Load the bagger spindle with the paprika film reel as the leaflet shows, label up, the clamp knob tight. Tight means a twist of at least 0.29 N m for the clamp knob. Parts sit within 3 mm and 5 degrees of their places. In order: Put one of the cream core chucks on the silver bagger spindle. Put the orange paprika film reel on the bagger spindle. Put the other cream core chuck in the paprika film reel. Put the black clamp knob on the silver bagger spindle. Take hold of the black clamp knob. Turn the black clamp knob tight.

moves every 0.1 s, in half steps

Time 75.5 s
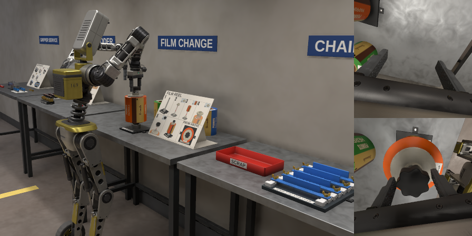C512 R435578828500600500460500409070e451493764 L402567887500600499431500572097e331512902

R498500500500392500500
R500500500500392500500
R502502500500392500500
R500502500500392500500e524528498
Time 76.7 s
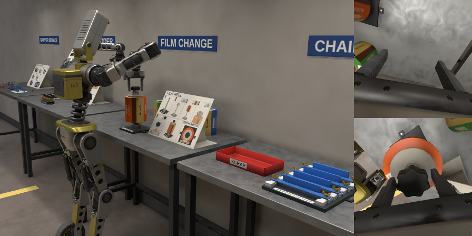C512 R435578828500600500590500545070e466513764 L402566887500600499431500572097e331511902

R498500502500392500500
R500502500500392500500e510522503
R502500500500392500500
R500500500500392500500
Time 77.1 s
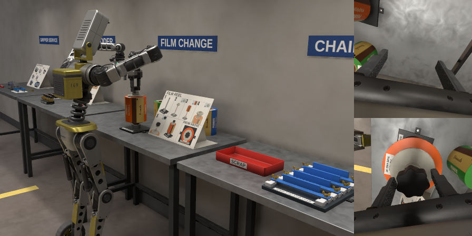C512 R435578828500600500529500596070e468518764 L402566887500600499431500572097e331511902

R498500500500392500500e508520503
R500500500500392500500
R500500500500394500500
R500500500500394500500e504518504
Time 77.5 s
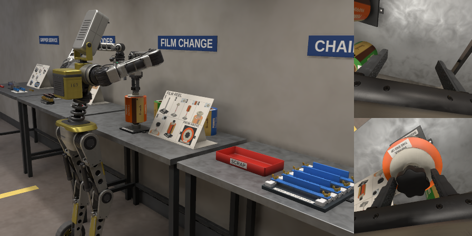C512 R435578828500600500450500587070e470523765 L402566887500600499431500572097e331511902

R500500500500394500500
R500500500500404500500
R500500500500422500500e504510502
R500500500500452500500
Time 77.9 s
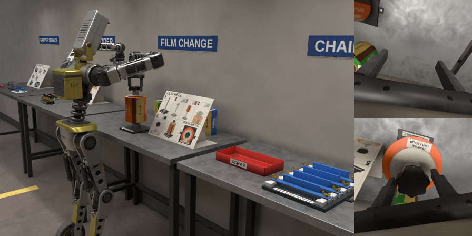C512 R435578828500600501406500533070e471526766 L402566887500600499431500572097e331511902

hold
R500502500500496500500
hold
R500500500
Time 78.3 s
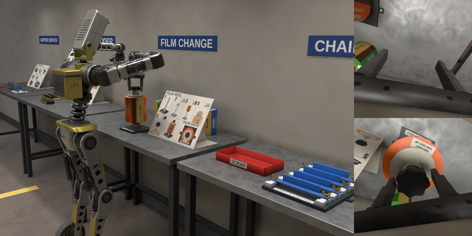C512 R435578828500600501403500525070e471526766 L402566887500600499431500572097e331511902

R500500500500502500460
R500500500500502500460
R500500500500500500460
R500500500500500500490
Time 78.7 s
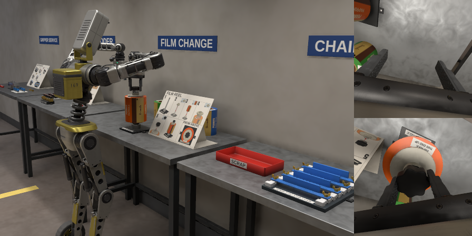C512 R435578828500600500403500526056e471526766 L402566887500600499431500572097e331511902

R500500500500502500490
R500500500500524500490
R500500500500554500500
R500500500500580500500
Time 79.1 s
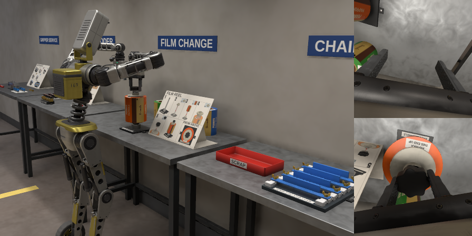C512 R435578828500600501414500551056e471526765 L402566887500600499431500572097e331511902

R500500500500598500500e493478495
R500500500500608500500
R498500500500610500500
R498500500500610500500e492478499
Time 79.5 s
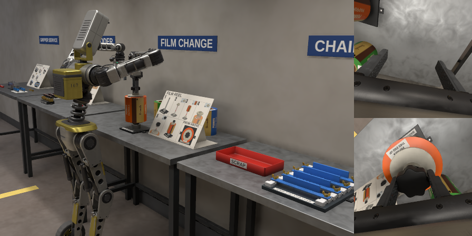C512 R435578828500600500477500597056e470522765 L402566887500600499431500572097e331511902

R498500500500608500500
R498500500500608500500
R498500500500610500500e490476497
R498500500500610500500
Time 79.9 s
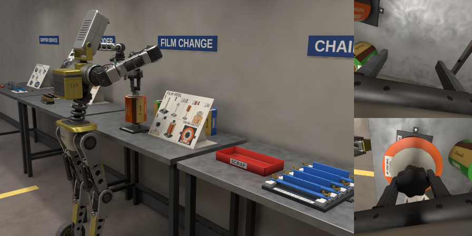C512 R435578828501600500556500583056e468517764 L402567887500600499431500572097e331511902

R498500500500610500500
R498500500500610500500e488474497
R498500500500610500500
R498500502500610500500
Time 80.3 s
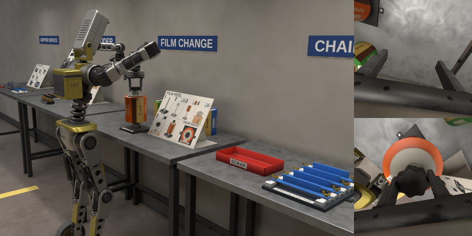C512 R435579828500600500599500514056e465511764 L402566887500600499431500572097e331511902

R498500502500608500500e484472498
R498500502500608500500
R500500502500610500500
R500500502500610500500e480470498
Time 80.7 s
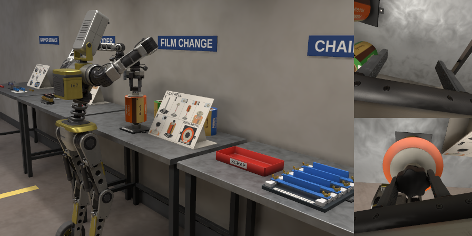C512 R435579828500600500578500437056e462506764 L402566887500600499431500572097e331512902

R500500502500610500500
R500500502500610500500
R500500500500610500500
R500500500500610500500e470466501
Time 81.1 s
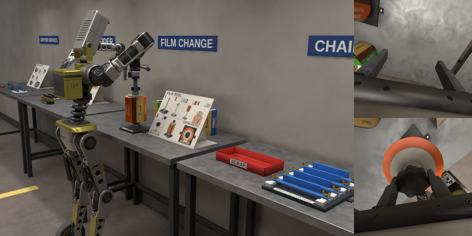C512 R435579828500600500506500400056e457499764 L402566887500600499431500572097e331512902

R500500500500608500500
R500500500500608500500
R500500500500610500500
R500500500500610500500
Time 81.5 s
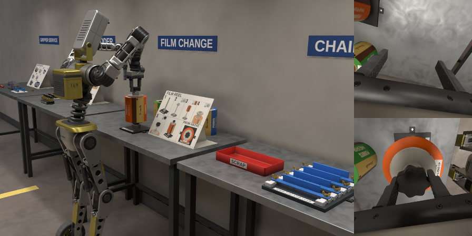C512 R435579828500600500431500428056e449492765 L402566887500600499431500572097e331512902

R500500500500608500500
R500500500500596500500e441460516
R498500498498578500500e410448527
R500500500500548500500e424462524
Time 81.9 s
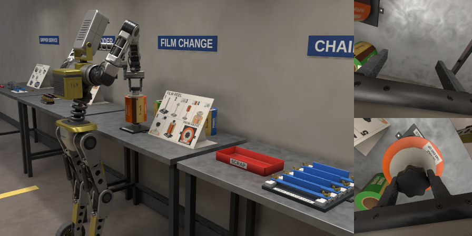C512 R435579828500600501401500485056e436483768 L402566887500600499431500572097e331511902

R500500500500520500500
hold
hold
R500500500498498500514
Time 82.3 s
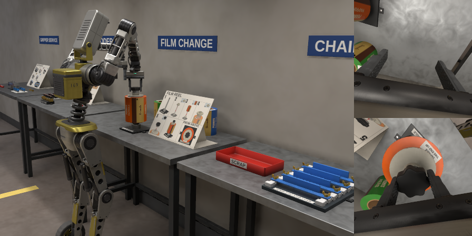C512 R435579828500600501401500490056e431481769 L402566887500600499431500572097e331511902

hold
hold
hold
R500500498500498500500
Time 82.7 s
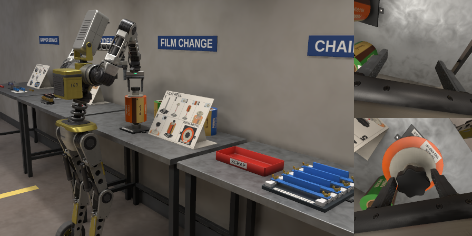C512 R435579828499600500401499489070e432481770 L402566887500600499431500572097e331511902

R500500498500476500500
R500500500500448500500
R500500500500422500500
R498500500500404500500e572540479
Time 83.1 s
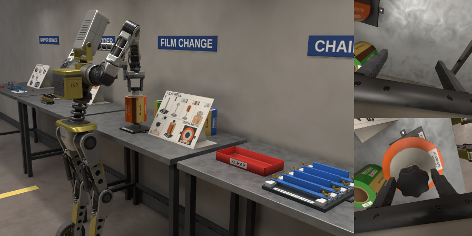C512 R435579828500600500416500447070e437484768 L402566887500600499431500572097e331511902

R500500500502396500500e588556477
R502500500502396500500e583562482
R500500500500396500500
R500500500500394500500
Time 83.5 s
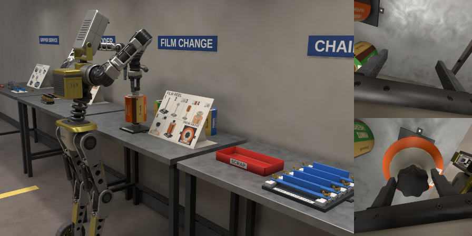C512 R435579828500600500479500402070e453496764 L402566887500600499431500572097e331511902

R500500502500394500500
R500500500500394500500
R500500500500394500500
R500500500500394500500
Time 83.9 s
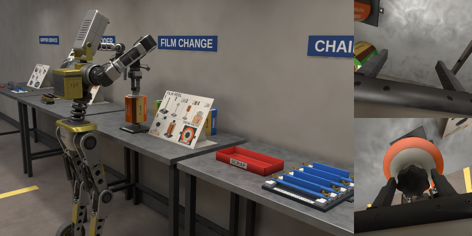C512 R435579828500600500556500417070e460503764 L402566887500600499431500572097e331511902

R500500500500396500500
R500500500500396500500
R500502500500394500500e514522501
R500502500500394500500
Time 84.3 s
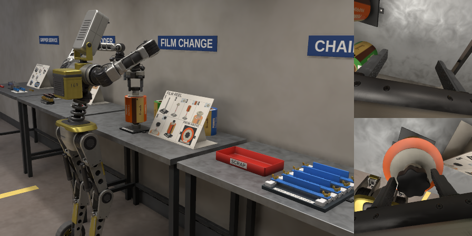C512 R435579828500600500598500482070e464509764 L402566887500600499431500572097e331511902

R500500500500394500500
R500500500500394500500
R500500500500394500500e510520501
R500500500500394500500
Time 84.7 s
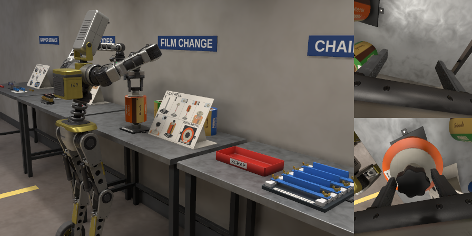C512 R435579828501600500581500559070e467515764 L402567887500600499431500572097e331511902

R500500500500394500500
R500500500500394500500e508520503
R500500500500394500500
R500500500500394500500
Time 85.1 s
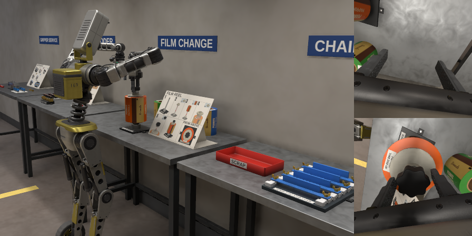C512 R435579828501600500514499599070e469519764 L402566887500600499431500572097e331511902

R500500500498406500500e506516503
R500500500498424500500
R498500500500454500500
R500500500500482500500
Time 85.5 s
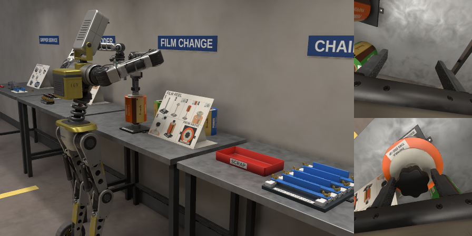C512 R435579828500600500467500595070e470522765 L402566887500600499431500572097e331511902

hold
hold
R500502500500502500460
R500502500500500500460
R500500500500500500460
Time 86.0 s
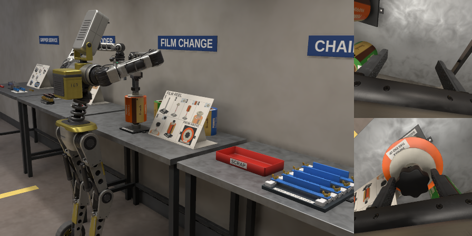C512 R435579828500600500467500594070e470523765 L402566887500600499431500572097e331511902

hold
hold
R500500500500500500460
R500500500500502500490
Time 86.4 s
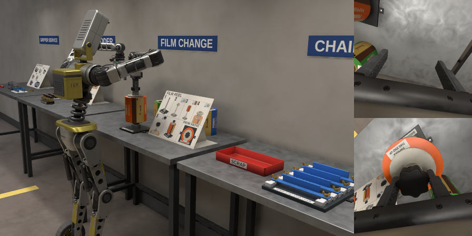C512 R435579828500600500467500594056e470523765 L402566887500600499431500572097e331511902

R500500500500522500490
R500500500500550500490
R498500500500576500500e494482497
R498500500500592500500
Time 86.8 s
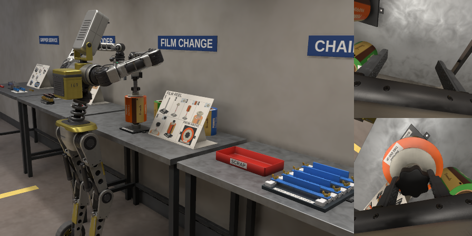C512 R435579828500600500501500600056e469521765 L402567887500600499431500572097e331511902

R498500500500600500500
R498500500500602500500e492478497
R498500502500602500500
R498500502500604500500
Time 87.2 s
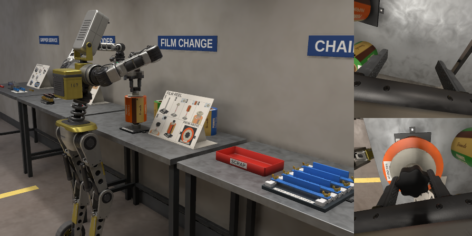C512 R435579828500600500570500572056e468516764 L402566887500600499431500572097e331511902

R498500502500604500500e488476497
R498500502500602500500
R498500502500602500500
R498500502500602500500
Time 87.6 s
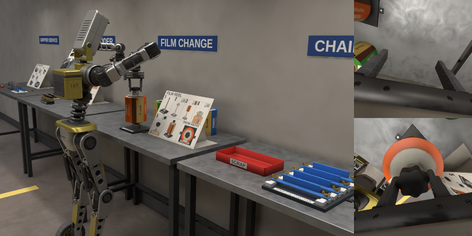C512 R435579828500600500600500502056e465512764 L402566887500600499431500572097e331512902

R498500502500602500500e484472500
R498500502500602500500
R498500502500604500500
R498500502500604500500
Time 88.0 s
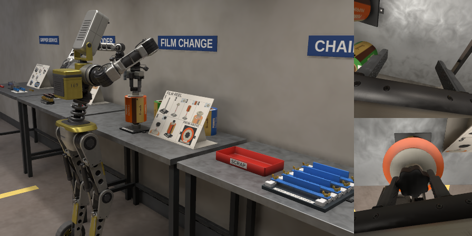C512 R435579828500600500573500431056e462506764 L402566887500600499431500572097e331511902

R498500502500602500500e478470502
R498500502500602500500
R498500502498602500500
R498500502498600500500
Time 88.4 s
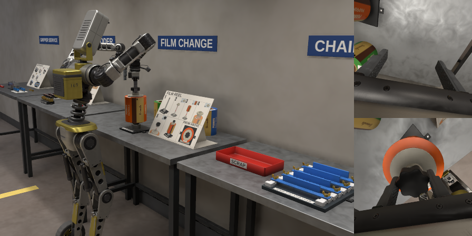C512 R435579828500600500504500400056e458500764 L402566887500600499431500572097e331511902

R498500500498578500500
R498500500500550500500e482482504
R498500500500532500500
R498500502500528500500
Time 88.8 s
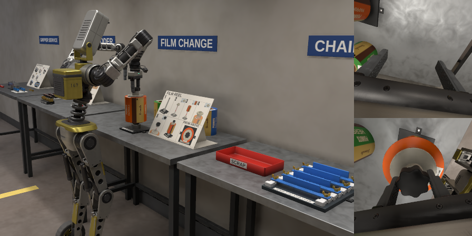C512 R435579828500600500461500408056e454496764 L402566887500600499431500572097e331511902

R498500502500528500500
R498500502500528500500
R498500500500522500500
R498500500500514500500
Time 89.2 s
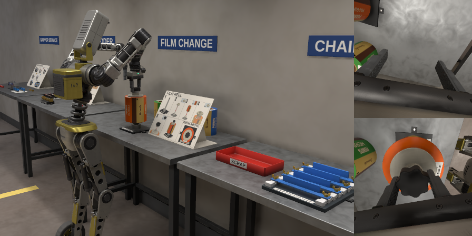C512 R435579828500600500443500418056e452495764 L402566887500600499431500572097e331511902

R498500500500510500500
R498500502500508500500
R498500502500508500500
R498500500500510500500
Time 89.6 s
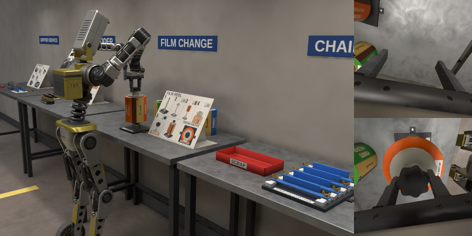C512 R435579828500600500438500422056e451494765 L402566887500600499431500572097e331511902

R498500500500518500500
R498500500500524500500
R498500502500522500500
R500500500500492500500
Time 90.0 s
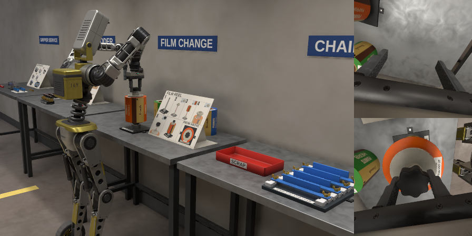C512 R435579828500600500428500430056e450493765 L402566887500600499431500572097e331511902

hold
hold
hold
hold
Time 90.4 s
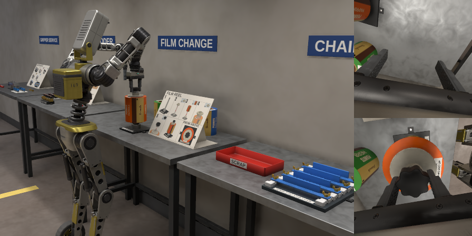C512 R435579828500600500432500427056e451493765 L402566887500600499431500572097e331511902

R500500500500496500524
hold
hold
hold
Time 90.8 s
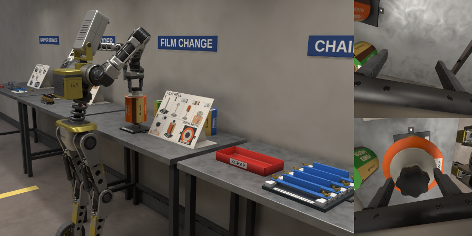C512 R435579828500600500433500426080e451493764 L402566887500600499431500572097e331511902

R500490500
R500472500
R500448500
R500428500
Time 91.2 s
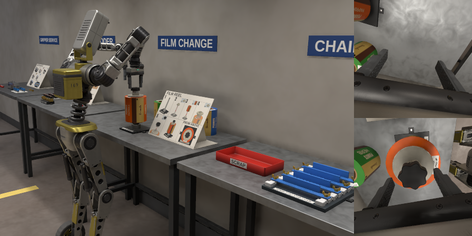C512 R435571828500600501433501426080e450492762 L402566887500600499431500572097e331511902

R500414500
R500412500
R500422500
R500440500
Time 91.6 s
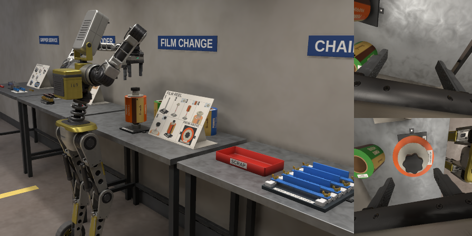C512 R435553828500600501433501426080e447489757 L402566887500600499431500572097e331511902

R498462500
hold
R500498500
hold
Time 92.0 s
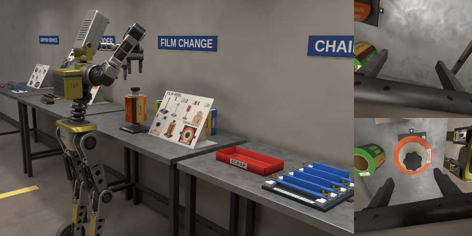C512 R435550828500600500433500426080e446488757 L402566887500600499431500572097e331511902

hold
hold
hold
hold
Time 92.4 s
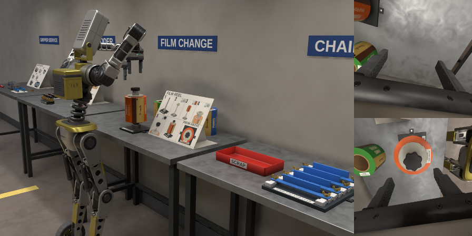C512 R435550828500600500433500426080e446488757 L402566887500600499431500572097e331511902

hold
hold
hold
hold
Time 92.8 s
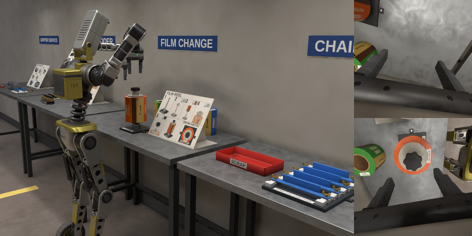C512 R435550828500600500433500426080e446488757 L402566887500600499431500572097e331511902

done
